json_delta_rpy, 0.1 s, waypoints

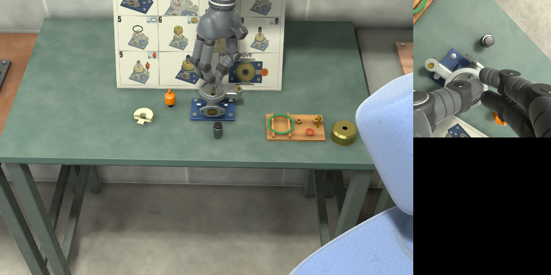R 744 83 142, -20 16 -97, -30 93 22, 0, tips 0 -10 176, 15 6 177, -15 9 178. Base. Camera -232 378 1070, 64 -18 -75, -28 -96 -1

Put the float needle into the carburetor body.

{"arm": {"position": {"x": 1.4, "y": 0.9, "z": -26.4}, "rotation": {"roll": 0.0, "pitch": 0.2, "yaw": 0.5}, "thumb": {"thumb_x": 0.0, "thumb_y": 3.1, "thumb_z": -1.4}, "index": {"index_x": 0.0, "index_y": -0.5, "index_z": -0.1}, "middle": {"middle_x": 0.0, "middle_y": -3.5, "middle_z": -1.7}}, "base": {"forward": 0.0, "left": -0.1, "turn_left": 0.0}}
